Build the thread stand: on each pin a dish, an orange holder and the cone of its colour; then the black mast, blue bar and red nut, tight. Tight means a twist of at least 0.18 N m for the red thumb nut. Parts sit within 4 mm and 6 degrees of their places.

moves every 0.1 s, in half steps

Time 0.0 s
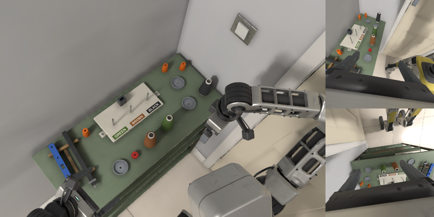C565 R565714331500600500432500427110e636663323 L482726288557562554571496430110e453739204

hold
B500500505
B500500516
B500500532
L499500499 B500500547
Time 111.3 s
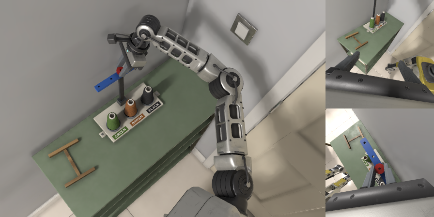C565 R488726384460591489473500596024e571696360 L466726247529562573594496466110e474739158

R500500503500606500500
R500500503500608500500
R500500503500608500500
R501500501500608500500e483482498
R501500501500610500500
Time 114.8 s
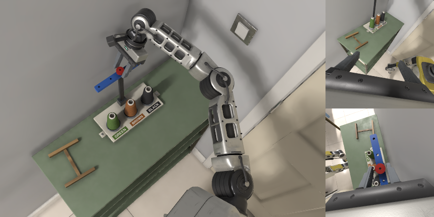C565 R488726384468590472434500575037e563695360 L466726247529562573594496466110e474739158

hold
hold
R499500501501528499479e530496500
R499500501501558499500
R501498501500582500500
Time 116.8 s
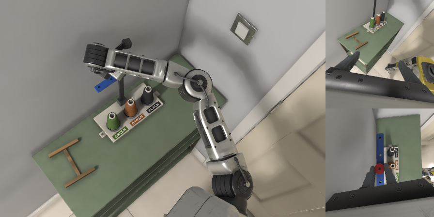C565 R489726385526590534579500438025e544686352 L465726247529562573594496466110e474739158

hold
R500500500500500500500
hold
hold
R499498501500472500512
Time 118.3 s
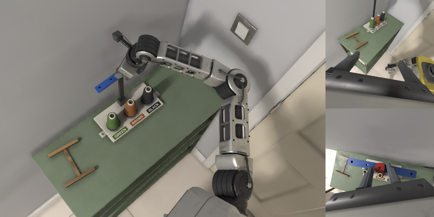C565 R488726384460591513531500595037e576697361 L466726247529562573594496466110e474739158

R499500499501392499500
R500500497501394499500e472488498
R500500497500394500500
R501500499501408501500
R500502497501426501500
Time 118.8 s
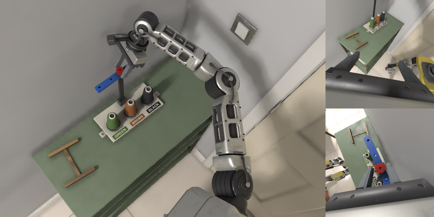C565 R488726384465591477444500583037e567695360 L466726247529562573594496466110e474739158

R500500500500454500500
R500500500
hold
hold
hold
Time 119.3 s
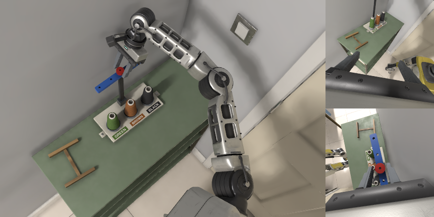C565 R488726384469591472433500574037e562694359 L466726247529562573594496466110e474739158

hold
hold
R500500500501528501479
R499500501501558501500
R501500501500582500500
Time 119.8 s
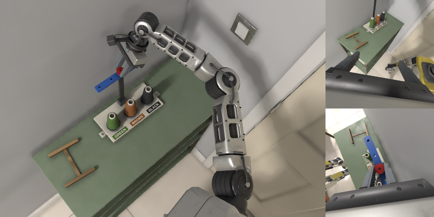C565 R488726384462591482457499590026e568696360 L466726247529562573594496466110e474739158

R500500503500598500500
R500500503500606500500e544502500
R500500503499608501500
R500500503499608501500
R501500501499608501500
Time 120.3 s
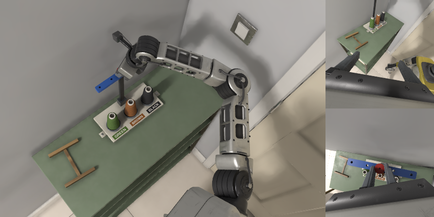C565 R488726385464591522551500586026e577696360 L466726247529562573594496466110e474739158

R501500501499610501500
R500500500500612500500
R500500500500612500500e432464488
R501500501499612501500
R504500501499612501500
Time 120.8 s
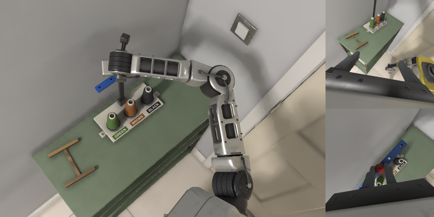C565 R488726385500591542600500501026e562689358 L466726247529562573594496466110e474739158

R503500500500612500500
R501500499501596501500e427484473
R501500499501574501500
R501500499501544501500
R500498500500518500500
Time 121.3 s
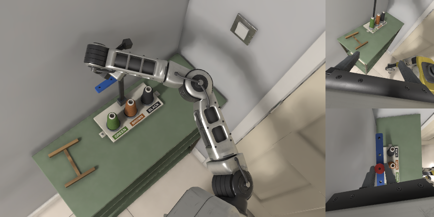C565 R488726384526591534579500438026e545686352 L466726247529562573594496466110e474739158

hold
hold
hold
hold
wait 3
R500498500500472500511
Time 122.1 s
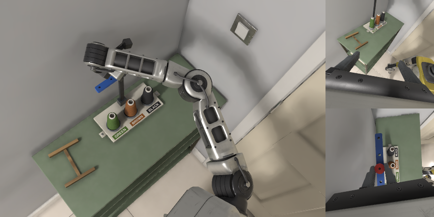C565 R488726385526591534580500440026e544686352 L466726247529562573594496466110e474739158

R499498501500440500500
R500498500500414500500
R499500501500398500500
R499502501500390500500
R497502500500388500500e581524519
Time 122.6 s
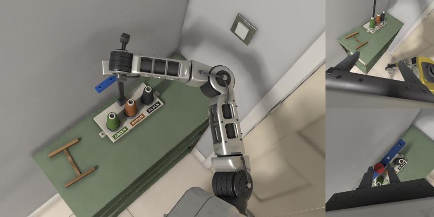C565 R488726385490591541597500523037e562690358 L466726247529562573594496466110e474739158

R499500499500388500500
R497500497500388500500
R499500499501390499500
R499500499501392499500
R499500499500394500500
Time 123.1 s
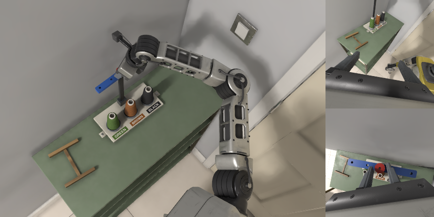C565 R487725384460591513531500595037e576697360 L466726247529562573594496466110e474739158

R499500499500394500500
R500502497501392499500e472486498
R500500497503392500500
R501498499501408501500
R501502499500428500500
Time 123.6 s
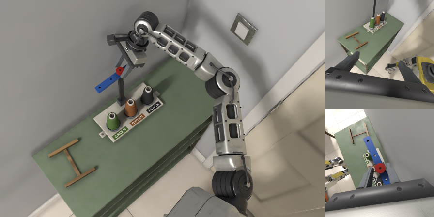C565 R488725384465591476444500583037e568695360 L466726247529562573594496466110e474739158

R501500499500456500500
R500500497500482500500
hold
hold
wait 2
R500500503500528500479
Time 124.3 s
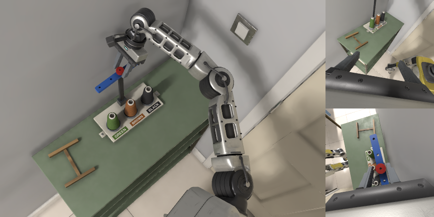C565 R488726384468591472433500575037e563694359 L466726247529562573594496466110e474739158

R500500503500558500500
R500500503500582500500
R499500501500598500500
R499500501500606500500
R500500503500606500500
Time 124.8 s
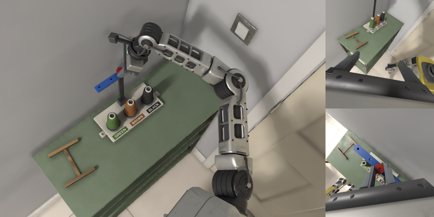C565 R487726384458591502503499600024e576697361 L466726247529562573594496466110e474739158

R500500503500606500500e499488499
R500500503500608500500
R503500503500610500500
R503500503500612500500
R503500503500614500500e433462487
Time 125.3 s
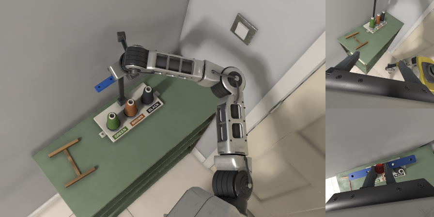C565 R488726385478591537586500551024e570693360 L466726247529562573594496466110e474739158

R503500500500614500500
R503500500500612500500
R503500500500610500500
R504500498500596500500
R503500497500574500500
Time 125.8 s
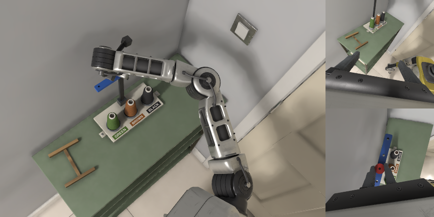C565 R488726385519591538589500455024e549686354 L465726247529562573594496466110e474739158

R501500499500544500500
hold
hold
R500500500500500500500
hold
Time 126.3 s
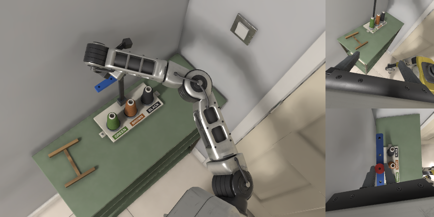C565 R488726385526591533579500438024e544686352 L466726247529562573594496466110e474739158

R500500500500492500513
R500500500500466500500
R499500501500438500500e552496518
R499500501500412500500
R499500501500396500500
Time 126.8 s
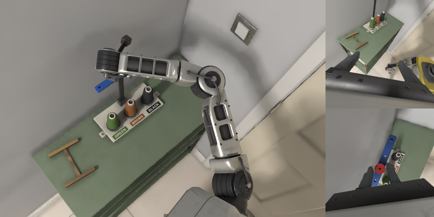C565 R488726385506591542599500486037e554686355 L466726247529562573594496466110e474739158

R500500500500390500500
R499500499500388500500
R496500499500388500500
R497500500500388500500
R499502499500390500500
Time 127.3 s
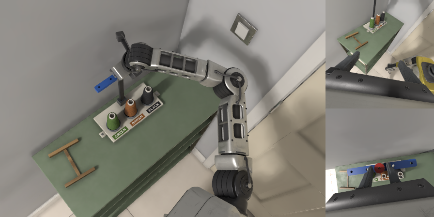C565 R488726385467591526562500578037e573695360 L466726247529562573594496466110e474739158

R499500499501392499500e527510501
R499500499501392499500
R500498497500394500500
R500502497500394500500
R500502497501396499500
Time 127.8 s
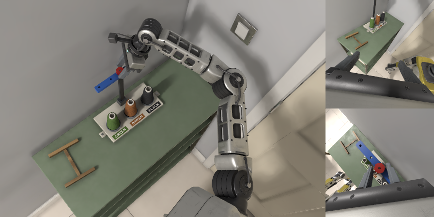C565 R488726384460591487470500595037e573696360 L466726247529562573594496466110e474739158

R500500497503410500500
R500500497501432501500
R501500499500460500500
hold
hold
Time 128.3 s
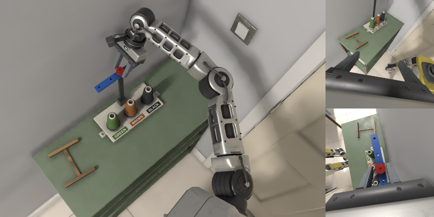C565 R488726384469591472433500574037e562694359 L466726247529562573594496466110e474739158

hold
hold
hold
R500502503
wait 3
R500500500500528500479
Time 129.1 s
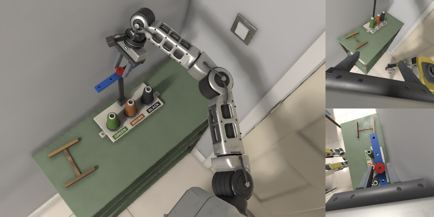C565 R488726384469591472433500574037e562694359 L466726247529562573594496466110e474739158

R500500500500558500500
R501500501500582500500
R501500501500598500500e561506502
R501500501500606500500
R501500501499608501500
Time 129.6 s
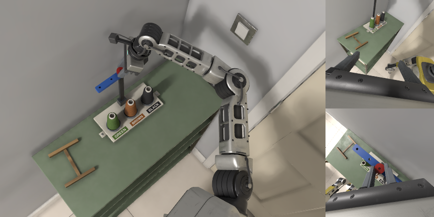C565 R488726384458591502503499600026e576696360 L466726247529562573594496466110e474739158

R500500503499608501500
R500500503500608500500
R501500501500608500500
R501500501500612500500
R501500501500614500500e435464488
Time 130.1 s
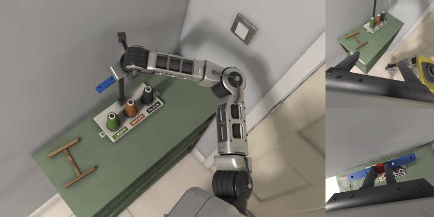C565 R488726385479591536586500551026e570693360 L466726247529562573594496466110e474739158

R503500500500614500500
R503500500500612500500
R503500500500610500500e414474472
R501500499500596500500
R501500499500574500500
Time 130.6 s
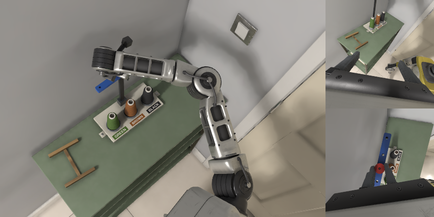C565 R488726385519591537589500455026e549685354 L466726247529562573594496466110e474739158

R501500499500544500500
hold
hold
R500500500500472500511
R499500501500442500500
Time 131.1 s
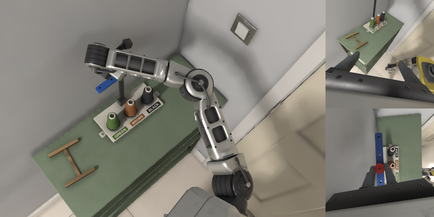C565 R488726384523591535583500445027e546685353 L465726247529562573594496466110e474739158

R499500501500416500500
R499500501500398500500
R497500500500390500500
R497500500500388500500
R497500500500388500500e575526513
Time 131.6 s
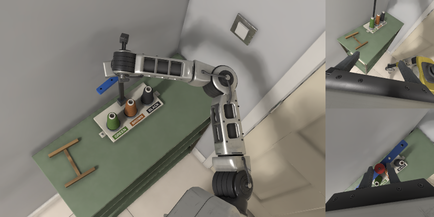C565 R488726385486591540594500533037e566691359 L466726247529562573594496466110e474739158

R499500499500388500500
R499500499500390500500
R499500499500392500500
R499500499500392500500
R500500497501392501500
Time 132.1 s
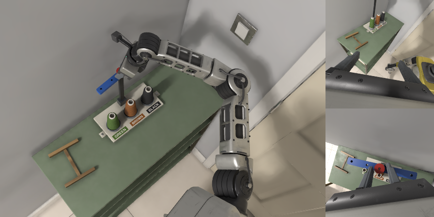C565 R488726384459591509522501598037e577697360 L466726247529562573594496466110e474739158

R500500497501392501500
R500500497501394499500
R499500499501408499500e442478492
R500500497501428501500
R501498499501456501500
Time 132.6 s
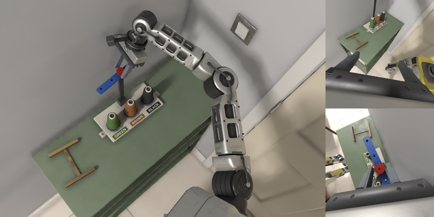C565 R487726384466591474440500580037e565694360 L465726247529562573594496466110e474739158

R500502500500482500500
R500502500500496500500
hold
hold
hold
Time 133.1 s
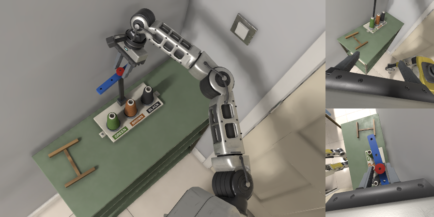C565 R488726384468591472433500574037e563694359 L466726247529562573594496466110e474739158

hold
R500500500500504500479
R499500501500528500500
R500500503500556500500
R500500503500582500500
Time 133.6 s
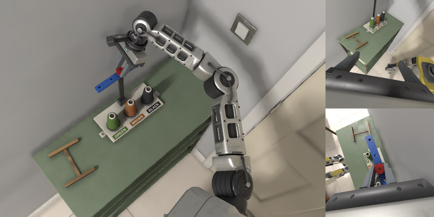C565 R487726384463591479450500587025e568695360 L466726247529562573594496466110e474739158

R500500503500598500500
R499500501500606500500
R499500501500608500500
R500500503500608500500e503486497
R502500504499608501500
